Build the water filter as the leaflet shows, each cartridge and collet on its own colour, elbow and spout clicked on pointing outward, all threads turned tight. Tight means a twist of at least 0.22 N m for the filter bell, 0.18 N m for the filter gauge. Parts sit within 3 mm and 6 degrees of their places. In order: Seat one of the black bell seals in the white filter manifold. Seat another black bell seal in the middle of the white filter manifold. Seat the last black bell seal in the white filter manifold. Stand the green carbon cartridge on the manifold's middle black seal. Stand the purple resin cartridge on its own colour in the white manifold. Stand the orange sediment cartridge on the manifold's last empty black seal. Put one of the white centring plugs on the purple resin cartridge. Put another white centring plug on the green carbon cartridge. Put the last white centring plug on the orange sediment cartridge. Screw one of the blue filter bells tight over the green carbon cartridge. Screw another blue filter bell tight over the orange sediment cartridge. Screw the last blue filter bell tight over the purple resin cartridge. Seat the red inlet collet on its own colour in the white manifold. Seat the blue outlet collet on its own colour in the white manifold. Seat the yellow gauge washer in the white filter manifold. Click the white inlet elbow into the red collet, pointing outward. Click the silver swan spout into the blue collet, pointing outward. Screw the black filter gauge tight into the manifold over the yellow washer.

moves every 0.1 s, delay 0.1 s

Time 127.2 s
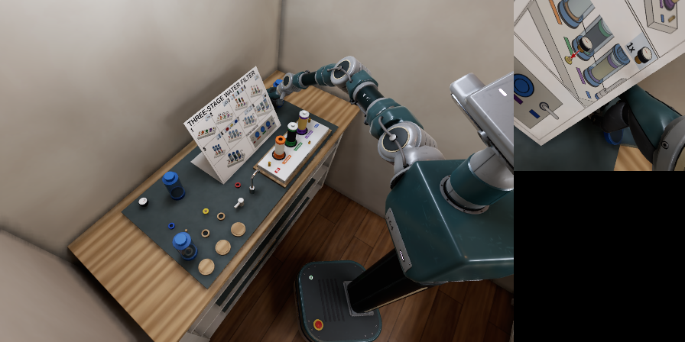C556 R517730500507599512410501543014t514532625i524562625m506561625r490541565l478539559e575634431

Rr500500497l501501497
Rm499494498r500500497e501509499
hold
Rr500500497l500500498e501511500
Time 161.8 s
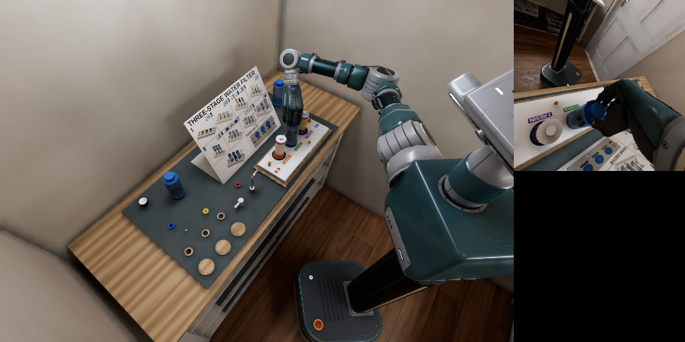C556 R538693444501600500501500400027t515527624i521569625m504569625r487565621l473567609e601642430

R501499498500558500500
R501499498500558500500e538536472
R501500499501558500500
R500500499501558500500
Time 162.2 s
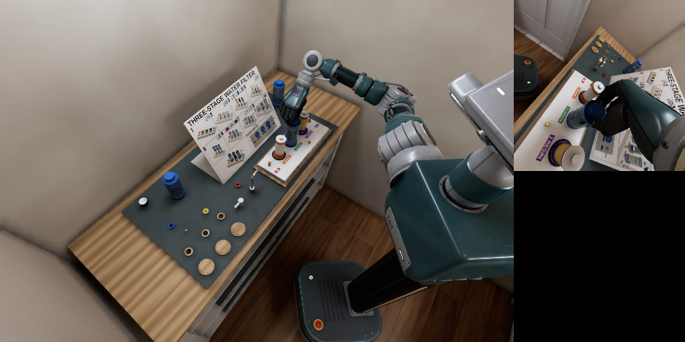C556 R538693443501600499430500429027t515527624i521570625m504569625r487565621l473567609e617654421

R500500499501558500500
R500500499500558500500e521527470
R500500500500558500500e512529472
R500500500500558500500
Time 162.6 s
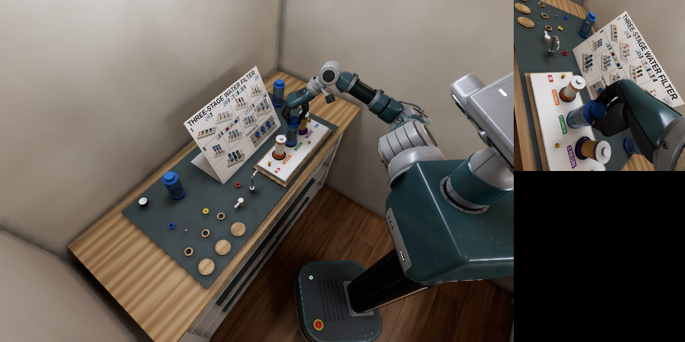C556 R538693443501600500400501500027t515527623i521570625m504569625r487565621l473567609e630665409

R500500500500557499500
R500500500500557499500e487518493
R500501501500558499500
R501501501500558500500e469514507
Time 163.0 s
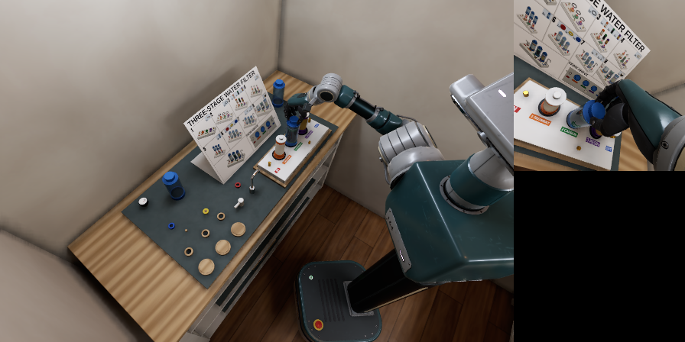C556 R537693443500600500429500571027t516527624i521570625m504569625r487565621l473567609e629674402

R501500501500556499500e467504517
R501500501500547499500
R501500501500536499500
R502500500499528499500e475500511
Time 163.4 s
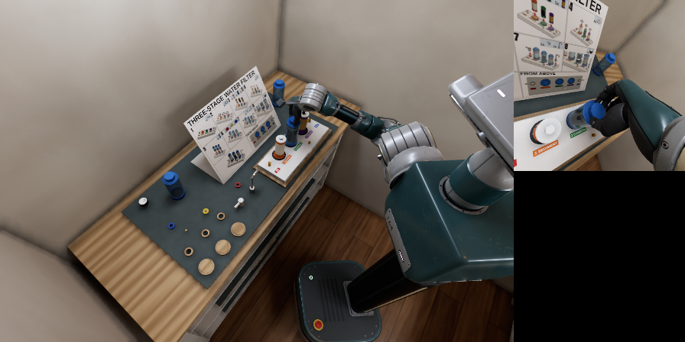C556 R537693443500600501491499600027t516527624i521569625m504569625r487565621l473567609e617678406

R502500501499526499500e487477525
R502500501499528499500t501520494i499487497m500494498e499438546
R503500501499531499500t500502500i500499500m500499500e497411555
R503500501499534499500t500499500i500501500m500501500r500501500l500501500e484411547
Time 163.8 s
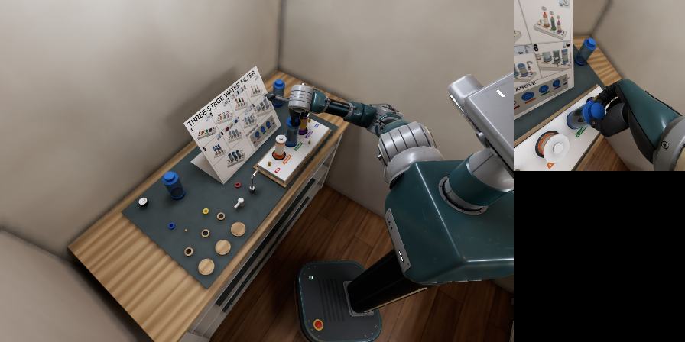C556 R537693443500600501529500596028t516526624i521569625m504568625r487565621l473567609e611669415

R502500499499532499500t500500499i500502500m500502500r500502500l500502500e476432531
R501500498499521499500t500501499i500503500m500503500r500503500l500503500
Rt501501499i500504500m500504500r500504500l500504500
Rt501493500i500509500m500508500r500510500l500510500
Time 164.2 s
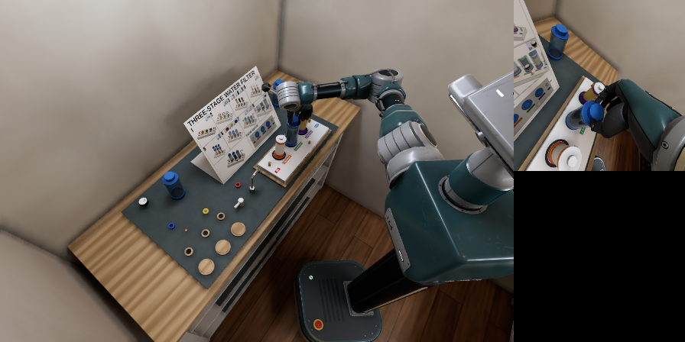C556 R538693443500600501560499580034t514522624i521571625m504570625r487567621l472569609e605642429

Rt501492500i500511500r500510500l500510500
Ri500508500m500504500
Rt500498500i499500500
R500499499500486500500i500497500
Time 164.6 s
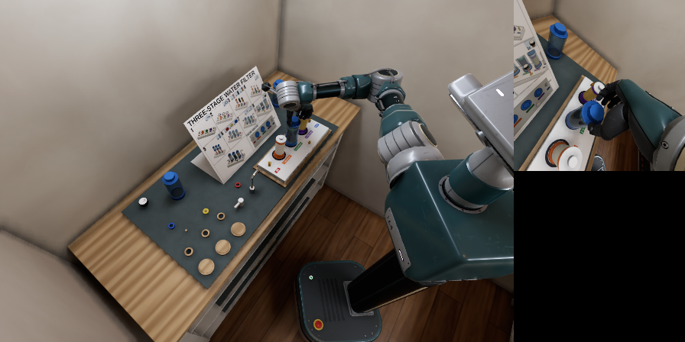C556 R538693443500600500560500580049t515515624i521581625m504577625r487577621l472580609e605642429

R500499500500465500500t500502500e530513489
R502500499500449500500t500501501i500498500e546530477
R502499499500443501500e551546465
R501499499501443501500e548545460
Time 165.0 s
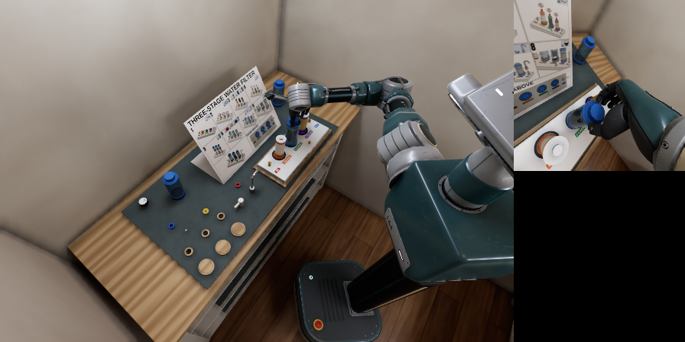C556 R538693444501600499516501599047t515516624i521578625m504577625r487578621l472580609e614647425

R500500499501444501500
R500500499501444501500
R500500499500443501500
R500499500500445501500
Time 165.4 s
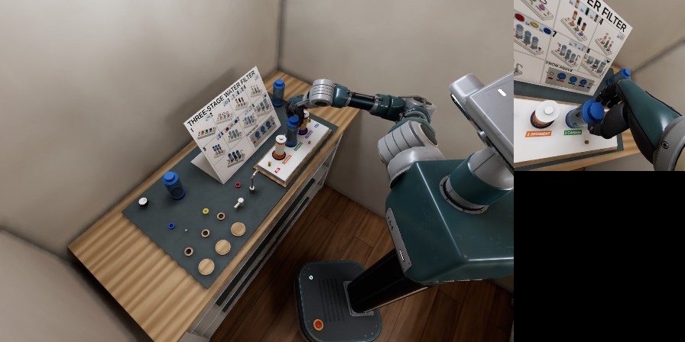C556 R538693443502600500442501582046t515516625i521577625m504577625r487578621l472580609e631657412

R500498500500449502500
R499499499500452502500e503492501
R499499499500453501500e489515501
R498499499500452501500e474535501
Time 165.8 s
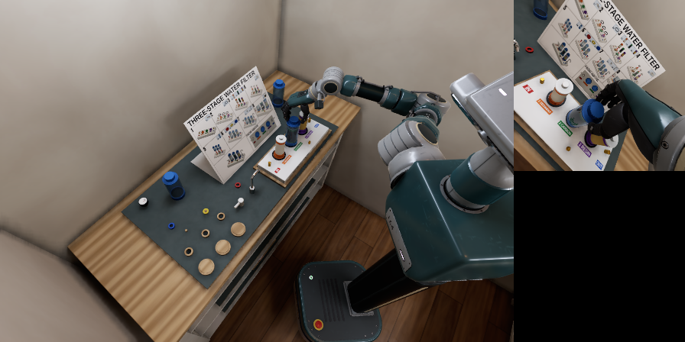C556 R538693444501600500403501526046t515516625i521577625m504577625r487578621l472580609e638652410

R498500499500449501500e463535507
R499500498500446501500
R499500498500443500500
R500499499501442500500
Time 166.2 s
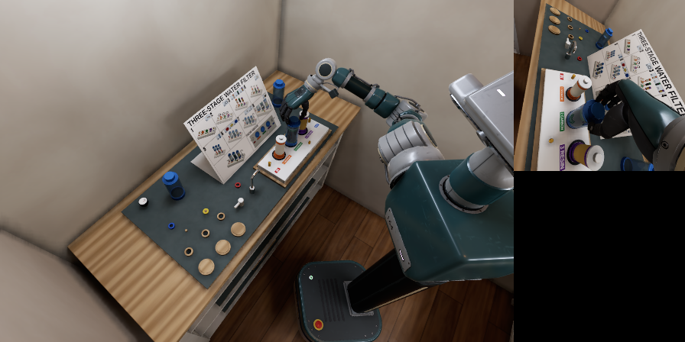C556 R538693444500600500410500457046t515516625i521577625m504577625r487578621l472580609e627662413

R499499499501442500500
R499499499500443500500e459467528
R499500499500443500500
R500500499500443500500e460463521
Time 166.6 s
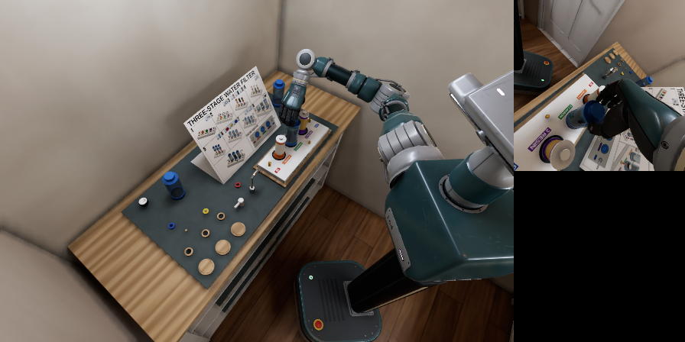C556 R537693444501600500467500405046t515516625i521577625m504577625r487578621l472580609e612653424

R500500498501442501500
R500499498501442500500t500501500l500498500
R501499498500443500500t500506500i500494500m500495500r500494500l500493500e469470509
R501499499500443500500t500512500i500488500m500489500r500489500l500488500e473471507
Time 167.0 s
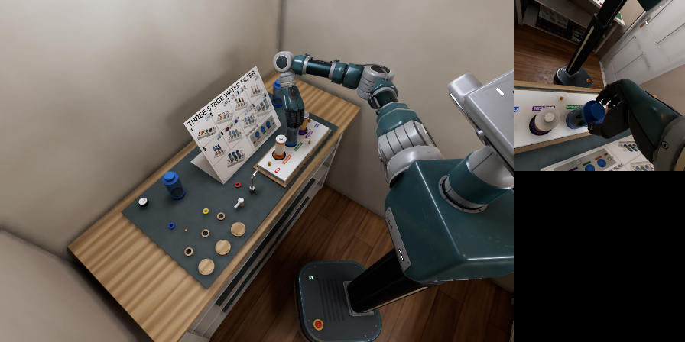C556 R537693444501600501545500411046t515516625i521577625m504577625r487578621l472579609e597640431

R501500499500457500500t500512500i500488500m500489500r500488500l500487500
R501500499500478500500t500512500i500499500m500489500r500488500l500488500e490489502
Rt499502499i500498499m500501500r500496500l500497500
Rt500518494i500490497m500498498
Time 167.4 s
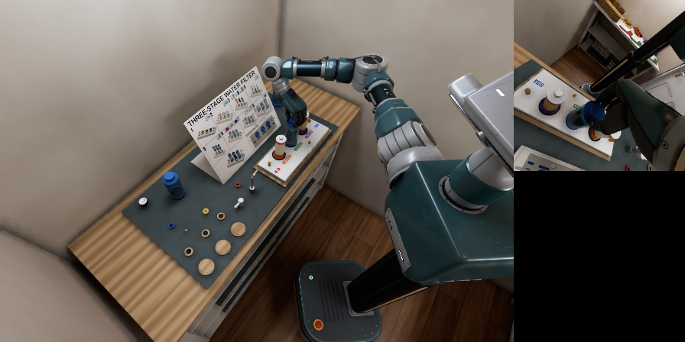C556 R537693444501600500582499442030t516524626i521571626m504568626r487564621l472564609e590632432

Rt502533487i499480494m500493496
Rt504541482i499476493m501489496
Ri499476492
R502500498500505500500i499475492m501488496r500498500l500499500
R502500498500524501500
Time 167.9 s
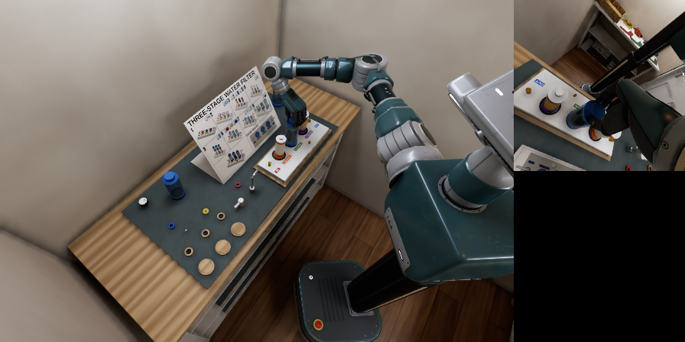C556 R537693444501600500582499442027t516527624i521569625m504569625r487564621l472566609e590632432

R502501498500545501500e515511498
R502501498500557501500
R502501499500559500500
R501501498500559500500e536529489
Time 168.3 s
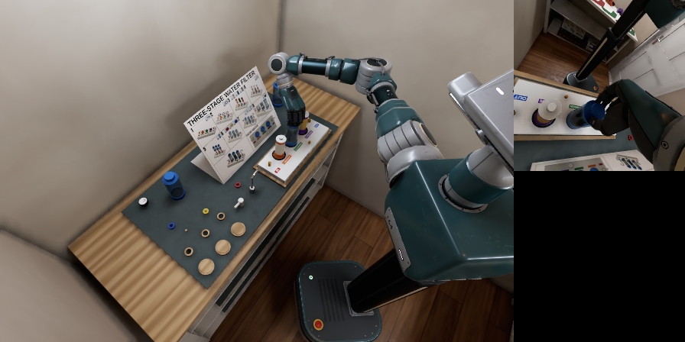C556 R537693444501600500545500411027t515527624i521569625m504569625r487562621l472565609e595636432

R501501498500559500500
R501501499500560501500
R501501499500560501500e542538474
R500501499500560500500
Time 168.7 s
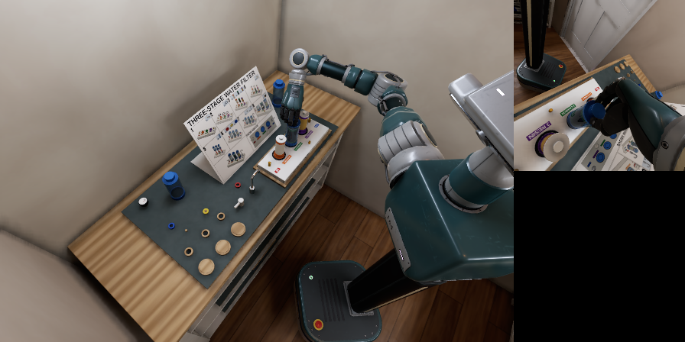C556 R538693444501600500468500405027t515527624i521569625m504569625r487562621l472565609e610648426

R500501499500559500500e534539467
R500501500500560500500e529538465
R500501500500560500500
R500502500500560500500
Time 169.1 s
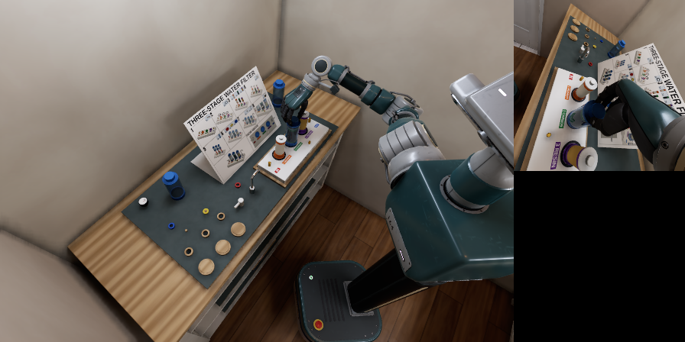C556 R538693443501600500410501456027t515527624i521570626m504569625r487562621l472565609e624662414

R500502501501559500500
R500502501500559500500e508517481
R500502501500559499500
R500502501500560499500
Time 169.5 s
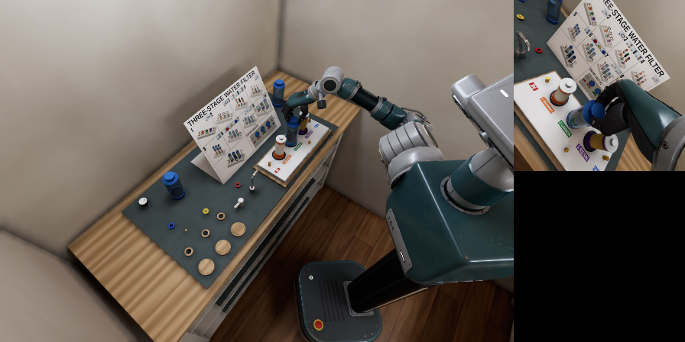C556 R538693443501600500406501533027t516527624i521570626m504569625r487562621l472565609e632669404

R500502501500560499500
R500502501500559500500
R501502501500556499500e463507516
R501502501500547499500
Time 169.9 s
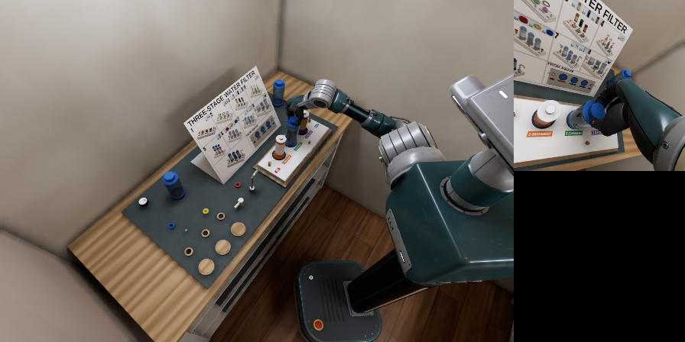C556 R537693443500600500458500591027t516527624i521569625m504568625r487562621l472565609e623676404

R501502501500537499500
R502502501499530500500e477496513
R502502502499529500500t502534486i499479493m501490496e492461533
R502502502499531500500t501515496i500491498m500496499e497424551
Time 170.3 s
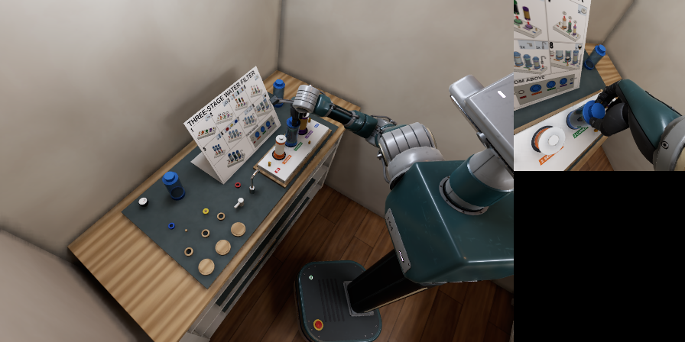C556 R537693443500600501510499599027t516526624i521569625m504568625r487562621l472565609e611677409

R502502501499535499500t501500500i500501500m500501500e488409552
R502501500499537499500t501500500i500502500r500501500l500501500e476420539
R502501499500529499500t500500499i500503500m500503500r500503500l500503500e478448522
R501501498500515500500t500500499i500504500m500503500r500504500l500504500
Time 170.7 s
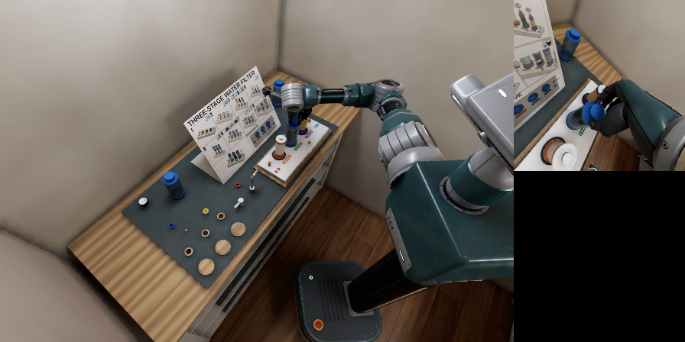C556 R537693444500600500552500585031t516522625i521569625m504568625r487562621l472565609e607647427

Rt501498499i500506500m500505500r500506500l500506500
R502501499t501492500i500512500m500509500r500513500l500512500
R502501499500501500500t500491500i500513500m500507500
Rt499495501m500505501
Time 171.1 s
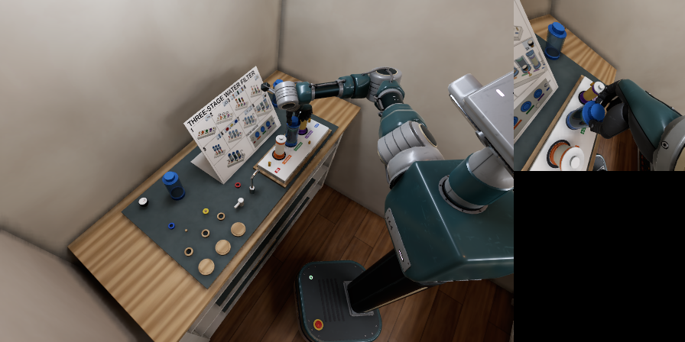C556 R537694444501600500562499578039t516520624i521574625m504573625r487570621l472572609e604641429

Rt499500501i500499501m500501501
R500499499500495500500i500495500
R500499499499475501500t500502500i500495500
R501499499499455501500e541525482
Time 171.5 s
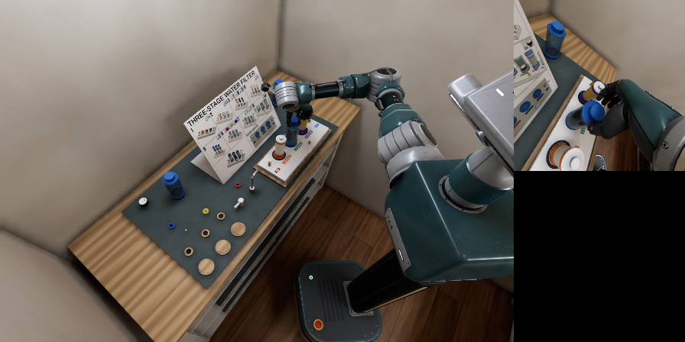C556 R537694444501600500561499579049t515515625i521580626m504578625r487578621l472579609e604641429

R502498499500443501500e553541470
R502498499501440501500e554542463
R501499499501440501500
R501499500501440501500e548501472
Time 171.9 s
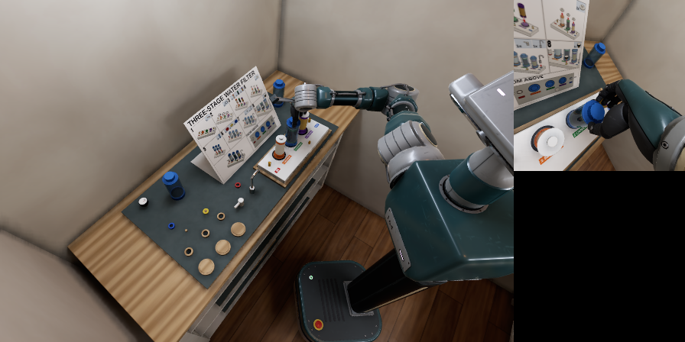C556 R538694443501600499487501599046t515516624i521578625m504577625r487578621l472579609e626655417

R500499500501442501500
R500499500501445502500
R500499500501449502500
R500498500500453502500e508492497
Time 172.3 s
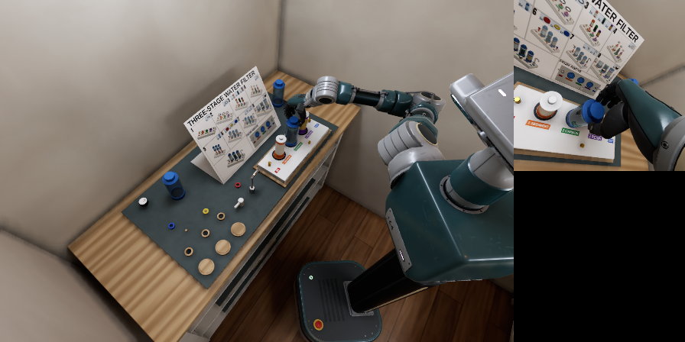C556 R538694443502600499427502568046t515516624i521578625m504578626r487578621l472579609e637651412

R499498500500455501500e495512499
R499499500500454501500e481532499
R499500499500452501500e470540501
R499500498500449501500e459536507
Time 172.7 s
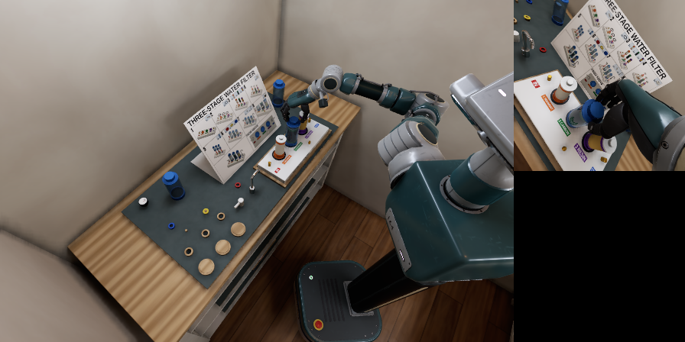C556 R538694444501600500401501511046t515516624i521578625m504578626r487578621l472579609e636654411

R498500498500444500500
R499500499501441500500
R500499499501440500500
R500500499501440501500e460468531
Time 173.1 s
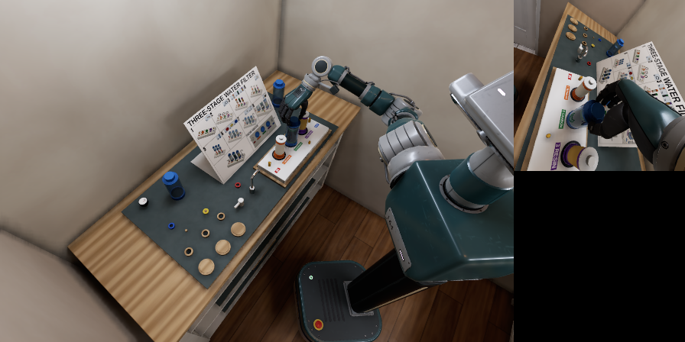C556 R538694444501600500420500441046t515516624i521578625m504578626r487578621l472579609e621661417

R500500499500440500500
R500500499500440500500
R500499499500441500500e458465519
R500499498501441500500
